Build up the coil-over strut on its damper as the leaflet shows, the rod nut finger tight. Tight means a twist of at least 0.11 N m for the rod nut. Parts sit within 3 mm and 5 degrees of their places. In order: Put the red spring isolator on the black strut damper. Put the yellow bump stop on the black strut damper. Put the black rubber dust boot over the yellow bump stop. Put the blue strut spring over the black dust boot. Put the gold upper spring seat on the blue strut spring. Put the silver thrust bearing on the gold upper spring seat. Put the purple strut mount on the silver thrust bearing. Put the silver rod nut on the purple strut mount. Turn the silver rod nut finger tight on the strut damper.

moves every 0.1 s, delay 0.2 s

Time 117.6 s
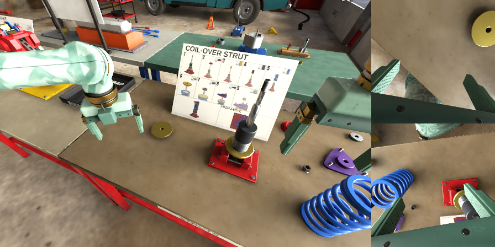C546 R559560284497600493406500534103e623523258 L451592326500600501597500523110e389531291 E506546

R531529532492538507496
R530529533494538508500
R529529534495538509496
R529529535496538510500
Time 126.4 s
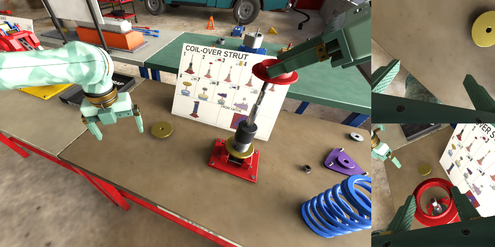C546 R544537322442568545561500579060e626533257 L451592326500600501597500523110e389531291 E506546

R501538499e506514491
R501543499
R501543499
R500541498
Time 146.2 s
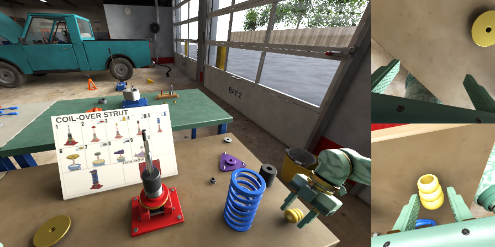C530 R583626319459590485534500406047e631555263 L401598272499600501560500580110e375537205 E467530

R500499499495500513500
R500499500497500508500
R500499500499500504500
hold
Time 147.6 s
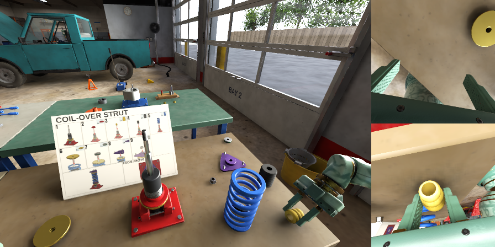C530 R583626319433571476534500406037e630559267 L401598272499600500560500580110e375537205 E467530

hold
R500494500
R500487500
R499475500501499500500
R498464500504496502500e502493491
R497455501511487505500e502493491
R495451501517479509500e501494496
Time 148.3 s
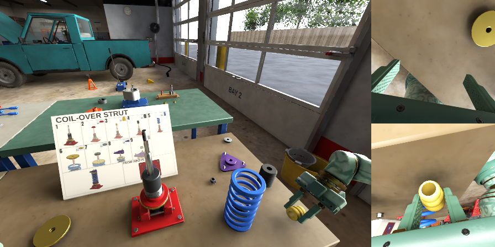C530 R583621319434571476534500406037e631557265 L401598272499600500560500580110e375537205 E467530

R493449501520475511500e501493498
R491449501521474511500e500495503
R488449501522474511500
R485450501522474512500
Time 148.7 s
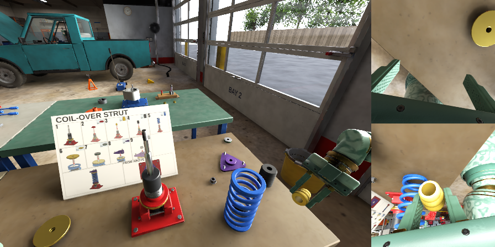C530 R582602320433570475555524420037e631554263 L401598272499600500560500580110e375537205 E467530

R481451502522474512500
R478453502522474512500e497501518
R475454502522474512500
R472456503523474512500
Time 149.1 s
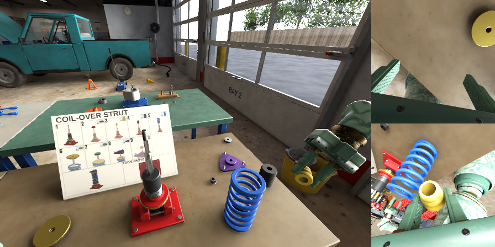C530 R576581320433569473573553457037e631551266 L401598272499600500560500580110e375537205 E467530

R469458503522475512500
R466460502522475513500
R462463502522475513500
R460467503523475513500
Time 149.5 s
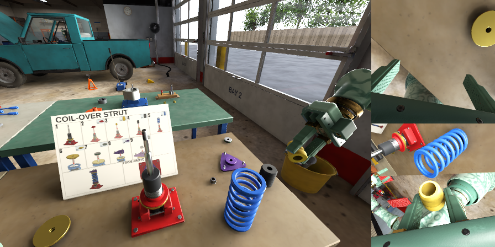C530 R565563321433568470570571504037e629551275 L401598272499600500560500580110e375537205 E467530

R457470503523475513500
R455473503522476514500
R454477502522476514500
R453481502523476514500
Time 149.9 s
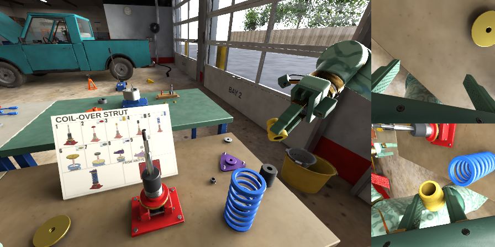C530 R549550322433567467548572550037e624548290 L401598272499600500560500580110e375537205 E467530

R451486502523476514500
R450489503522477514500
R449493503522477514500e473487529
R449496502522477514500e472487527
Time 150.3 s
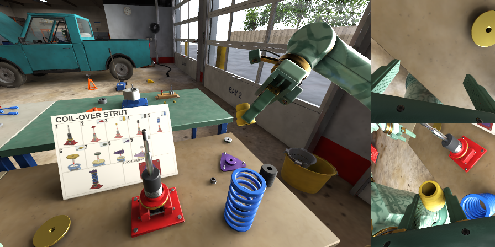C530 R530542323433565465512556582037e615543304 L401598272499600500560500580110e375537205 E467530

R451500502522477514500e472489524
R454503502521479514500
R462504502517483512500
R470505501514487509500
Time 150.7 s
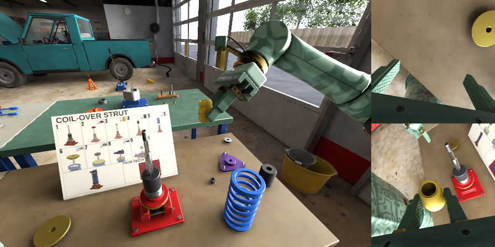C530 R509541325433564462473527593037e603538316 L401598272499600500560500580110e375537205 E467530

R480504501510491506500
R488503500506494504500
R495501500
hold
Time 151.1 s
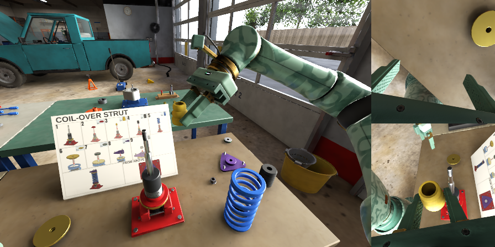C530 R496542325433563461453503588037e594537322 L401598272499600500560500580110e375537205 E467530

hold
hold
R495500499
R488500499500500501500
R478501500
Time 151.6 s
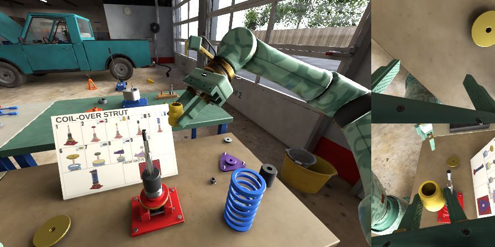C530 R494543325432562461451500587037e593537322 L401598272499600500560500580110e375537205 E467530

R471501500500500501500
R467502499
R468502499
R475502500500500501500
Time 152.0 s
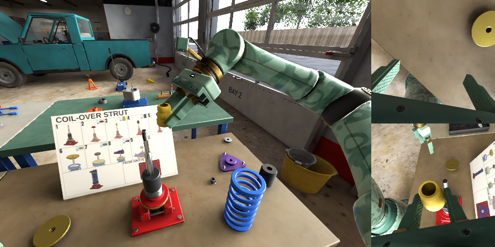C530 R486543325432562461450500587037e587536325 L401598272499600500560500580110e375537205 E467530

R483503500e488499504
R492505499e497500501
R498507499500501501500e501502500
R501510500e505504499
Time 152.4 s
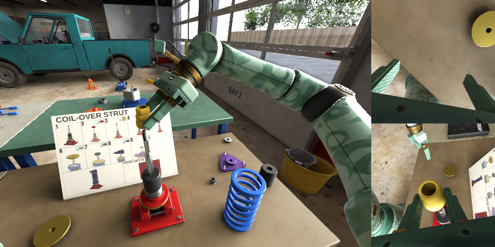C530 R475544325432561460450500586037e578535329 L401598272499600500560500580110e375537205 E467530

R501514500
R501523499
R500531499
R501533499
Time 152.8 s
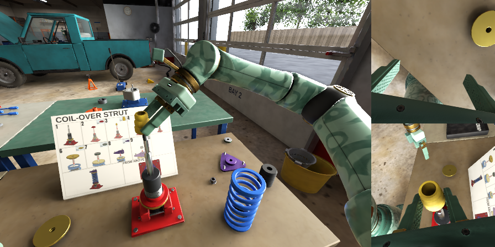C530 R475549326431561461451500587037e579537329 L401598272499600500560500580110e375537205 E467530

R501529500
R501522499
R500515499
R501513499
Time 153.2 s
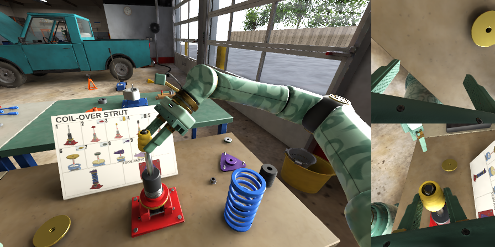C530 R475561325431560461451500587037e581542329 L401598272499600500560500580110e375537205 E467530

R501514499
R500522498
R500526498
R500528498
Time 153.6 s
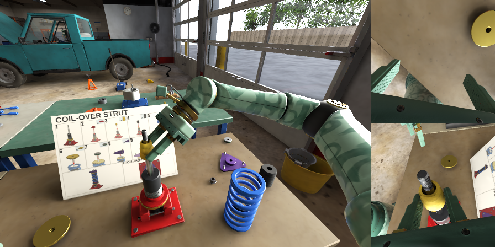C530 R475568326430560461451500587037e582545328 L401598272499600500560500580110e375537205 E467530

R500526498
R500520498500499499500
R500514498
R500510498
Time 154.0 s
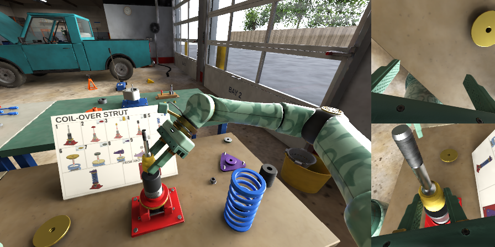C530 R475579326431560461451500587037e583550328 L401598272499600500560500580110e375537205 E467530

R500507498
R500504498
R500503498500500500500
hold
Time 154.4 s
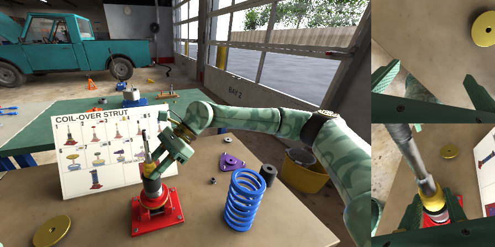C530 R475583326431561461450500587037e582551328 L401598272499600500560500580110e375537205 E467530

hold
R500501499
R500500499500500499521
hold
hold
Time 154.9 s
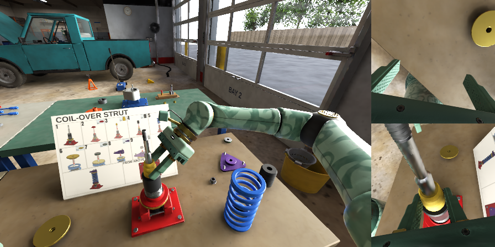C530 R475583326431560461451500587037e582552328 L401598272499600500560500580110e375537205 E467530

hold
R501498501
R505495503
R512491507
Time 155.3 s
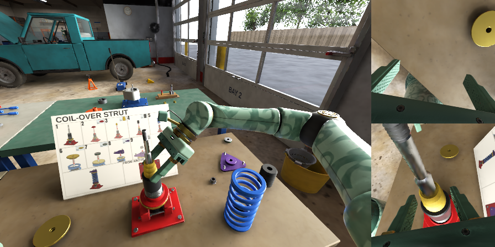C530 R475583326431561461451500587058e582551328 L401598272499600500560500580110e375537205 E467530

R524487514e517491493
R535485519501499500505
R544488523501499498500
R549495523502499496504
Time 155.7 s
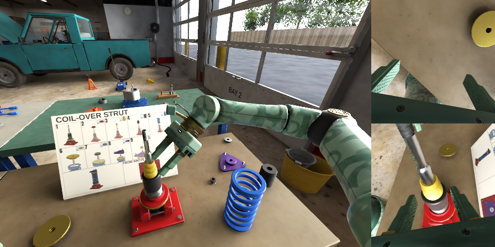C530 R482580330431561461451500587060e586550327 L401598272499600500560500580110e375537205 E467530

R552500522502499495500
R554503520503499495504
R554506518503499494500
R554509516503499494505
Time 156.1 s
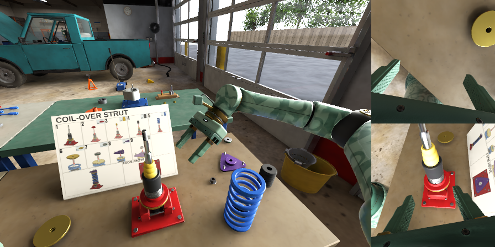C530 R502578340435565462450500586071e597548321 L401598272500600500560500580110e375537205 E467530

R554511515502499494500
R555513514502499495504
R555515512503499495500
R555516511503499494504
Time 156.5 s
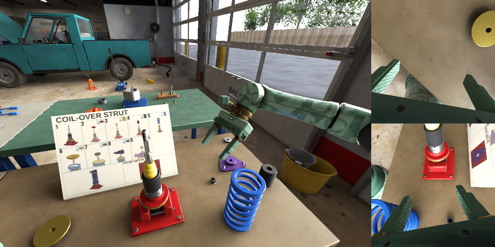C530 R524582346440571464449500586080e606547314 L401598272500600500560500580110e375537205 E467530

R554517510503499494500
R554518510503499494500
R555519509503499494500
R555519508502499494500
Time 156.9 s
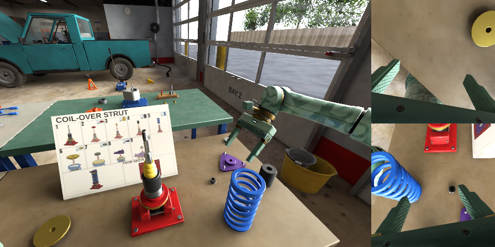C530 R544587351444576467448499586084e612547307 L401598272499600501560500580110e375537205 E467530

R554520507503499494500
R552521506503499495500
R546520505503499495500
R539519504502499495500
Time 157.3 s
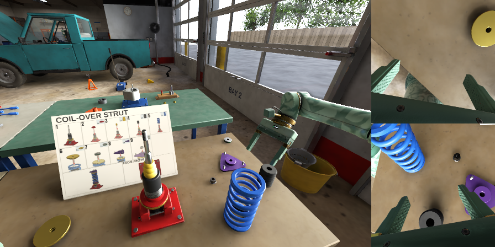C530 R568596355451582470447500585084e616547302 L401598272499600500560500580110e375537205 E467530

R527515503
R516510502501500498500
R507505501
hold
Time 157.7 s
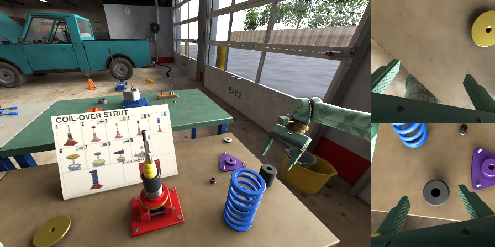C530 R582603356455584471447500585084e618548301 L401598272499600500560500580110e375537205 E467530

hold
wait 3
R499499500
hold
hold
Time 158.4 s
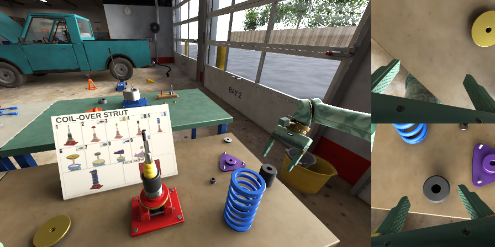C530 R583604357455585472447500585084e618548301 L401598272499600500560500580110e375537205 E467530

hold
R498505498
R495512497
R492520496
R491525496
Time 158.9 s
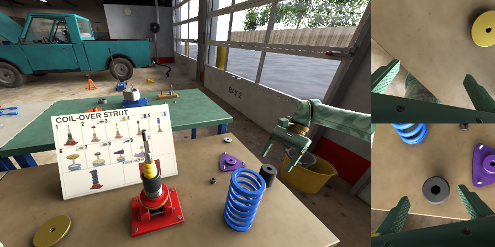C530 R583606356455585472447500585084e617548301 L401598272499600500560500580110e375537205 E467530

R493525497
R496522498500500500497
R499515499
R500509499501500500497
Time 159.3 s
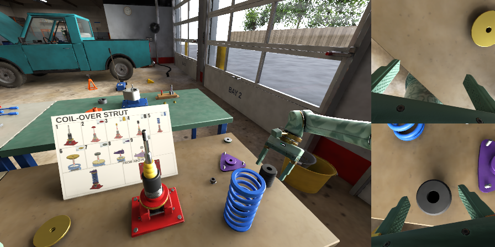C530 R579616355455585472447500585084e617549302 L401598272499600500560500580110e375537205 E467530

hold
R500500499500500500497
hold
R500500500500500500497
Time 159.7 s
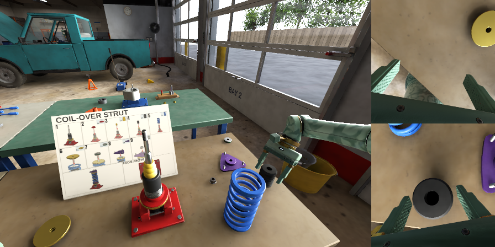C530 R579619355455585472447500585074e616550303 L401598272499600500560500580110e375537205 E467530

hold
R500499499500500500497
hold
R500499500500500500497
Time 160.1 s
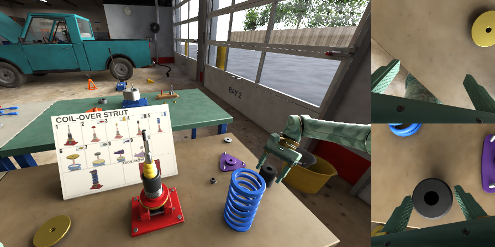C530 R579619355455585472447500585068e616550303 L401598272499600500560500580110e375537205 E467530

hold
R500500500500500500497
hold
R500500499500500500497
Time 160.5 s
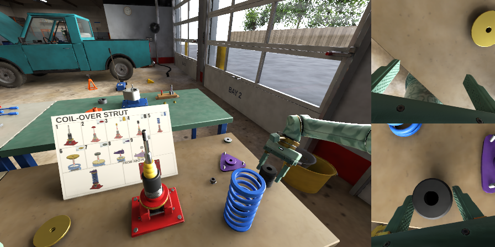C530 R579619355455585472447500585065e616550303 L401598272499600500560500580110e375537205 E467530

hold
R501499499500500500497
R501499500
R500499500500500500497
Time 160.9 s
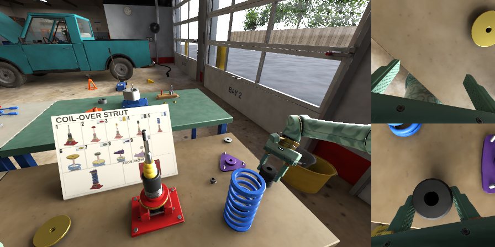C530 R579619355455585472447500585059e616550303 L401598272499600500560500580110e375537205 E467530

hold
R500500499500500500497
hold
R500500499500500500497
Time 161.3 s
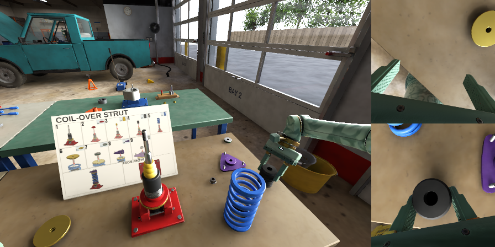C530 R579619355455585472447500585054e616550303 L401598272499600500560500580110e375537205 E467530

R500500500500500500497
R500500500500500500497
R500500500500500500497
R500500499500500500497
R500500499500500500497
R500500500500500500497
R500496500500500500497
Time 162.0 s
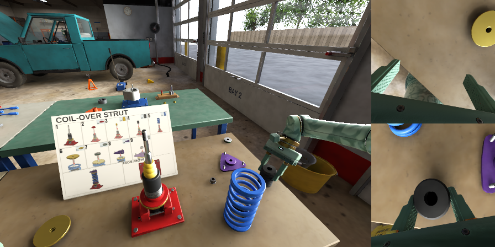C530 R579619355455585472447500585050e616550303 L401598272499600500560500580110e375537205 E467530

R499489500500500500497
R495477499501501500497
R489462498501502500497
R479451496500505500500
R468445494500509500497
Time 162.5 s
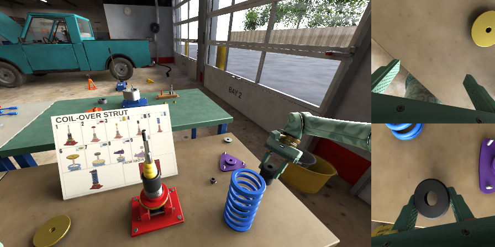C530 R578615355455585472447500585049e617549302 L401598272499600500560500580110e375537205 E467530

R459444492500513501500
R454446490500514501500
R450449489499515501497
R447452488499515501500
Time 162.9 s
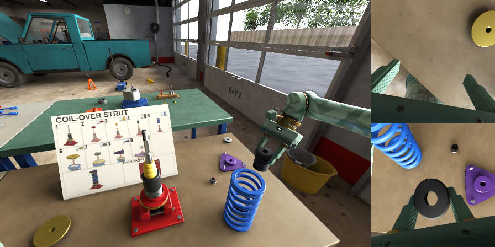C530 R566593353453585478458499591049e620546298 L401598272499600500560500580110e375537205 E467530

R446454487500514501500
R445455486500514501500
R444456485500515501500
R444456485500515501497e476492528
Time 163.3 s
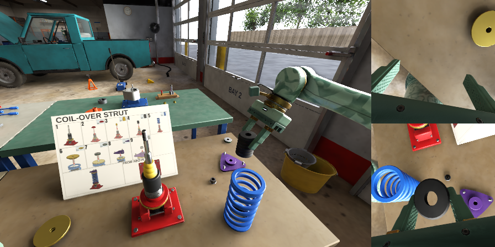C530 R545573348449585489478500598048e618545300 L401598272499600500560500580110e375537205 E467530

R445457485500514501500e470487531
R446457484500514501500e464483531
R449461484500514501500
R455463485500512501500
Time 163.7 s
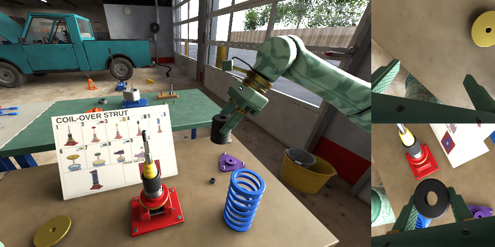C530 R522556342448585500499500600048e607542312 L401599272499600500560500580110e375538205 E467530

R464468487500510501500
R472473490501508501500
R480481492501506501500
R488487494500504501500
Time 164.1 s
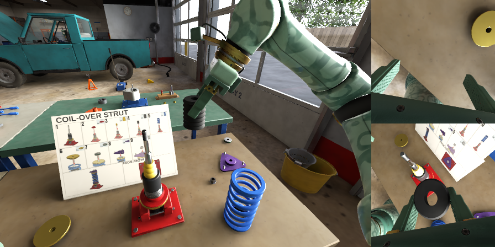C530 R504540336449585509516500599048e591534323 L401598272499600500560500580110e375537205 E467530

R494493496
hold
hold
hold
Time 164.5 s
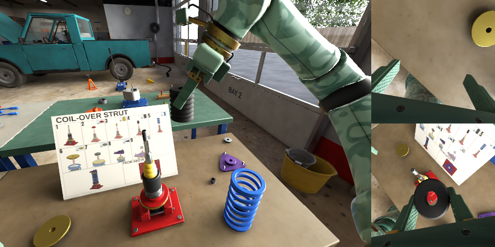C530 R497535333449585512523500597048e585529325 L401598272499600500560500580110e375537205 E467530

hold
hold
hold
R501499499
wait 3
R494500498
R487500496
R476501493
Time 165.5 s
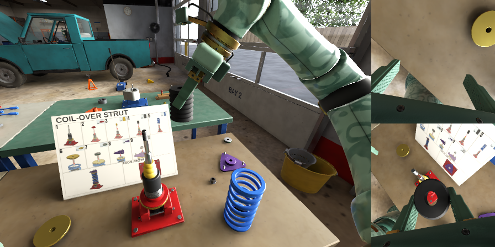C530 R497534333448585512523500597048e585530325 L401598272499600500560500580110e375537205 E467530

R468501490
R463502489
R464502489501500500500
R472503491
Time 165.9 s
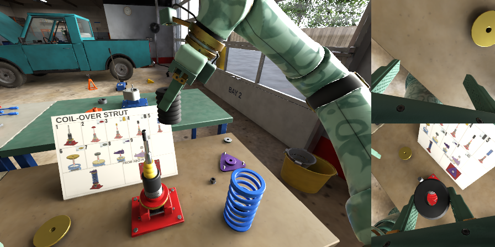C530 R488535331448585512523500597048e577528328 L401598272499600500560500580110e375537205 E467530

R482503494
R492506497
R497510498
R500518499
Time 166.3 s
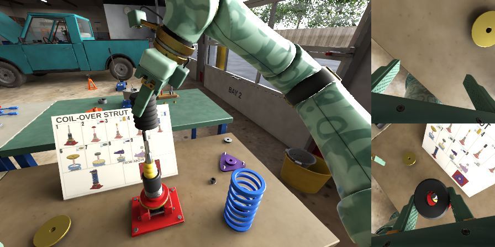C530 R477536328449585512523499597048e566526330 L401599272499600500560500580110e375537205 E467530

R501525499
R501532500
R501535500
R501533499
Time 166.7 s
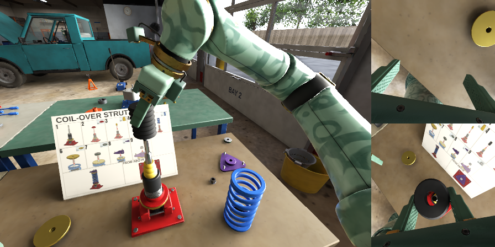C530 R476544327449585512523499597048e567531331 L401598272499600500560500580110e375537205 E467530

R501528499
R501527499
R501527499
R501527499
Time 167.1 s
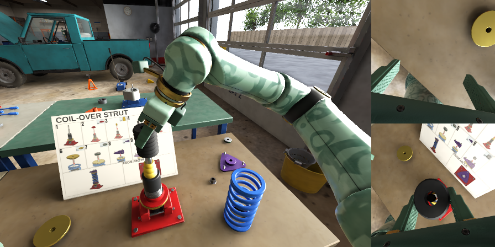C530 R476557328448585513523499597048e570538332 L401598272499600500560500580110e375537205 E467530

R501525499
R501521499
R501516499
R501511500
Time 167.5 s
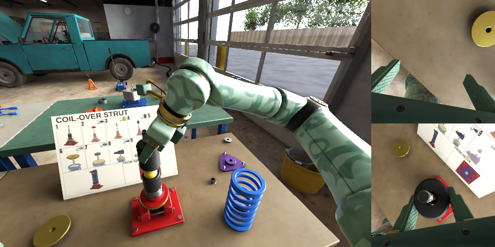C530 R476569328448585513523500597048e572544332 L401598272499600500560500580110e375537205 E467530

R501509500
R501507500
R501508500
R501508500500500499497
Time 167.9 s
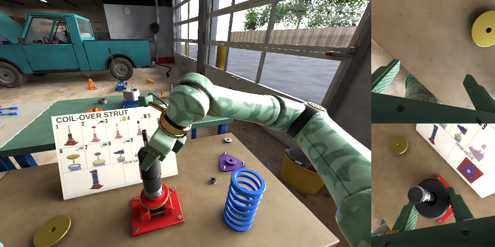C530 R476574328448584512523500597048e573548332 L401598272499600501560500580110e375537205 E467530

hold
R502506500499500498500
R502506500499500498506
R502506500499500498506
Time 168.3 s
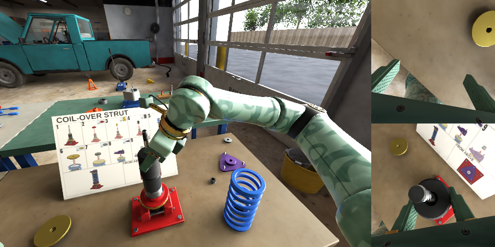C530 R475575328447584513523499597050e573548332 L401599272499600501560500580110e375538206 E467530

R502506500499500498506
R503506500499501498506
R503502500500501499506
R503502500500500499500
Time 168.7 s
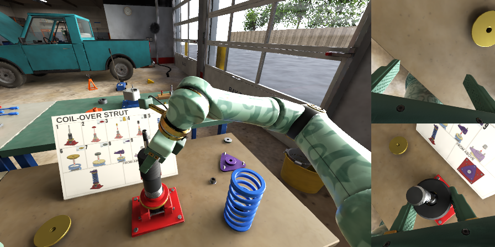C530 R475575328448584512522500597053e573548332 L401599272500600500560500580110e375538205 E467530

R502502500500500499506
R502502500500500499490
hold
R501501500500500499522
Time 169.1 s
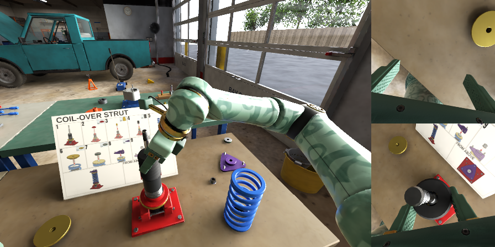C530 R475575328448584513523499597054e573548332 L401598272499600501560500580110e375537205 E467530

hold
hold
hold
R501498499
